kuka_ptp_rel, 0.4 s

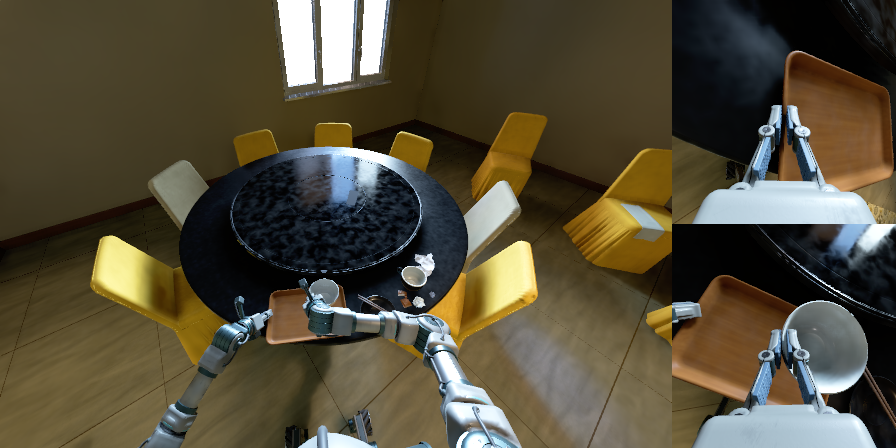R joints 56 21 -73 111 -164 86 52, 530 3 116, 70 11 -71, 35 -92 19, 6. L joints 18 35 -28 108 -144 56 42, 543 183 28, 62 -36 -70, -2 -90 44, 6. Torso joints 343. Base. Head -10 43. Camera 98 -13 893, 72 -13 -68, -17 -99 0

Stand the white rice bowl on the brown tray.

R: PTP_REL {A1 3.77, A2 -6.34, A3 -9.07, A4 -6.33, A5 -0.02, A6 -4.68, A7 5.12}
R: GRIP(0.0)
L: PTP_REL {A1 0.01, A2 -0.05, A3 -0.03, A4 0.04, A5 -0.10, A6 0.06, A7 0.05}
L: GRIP(0.0)
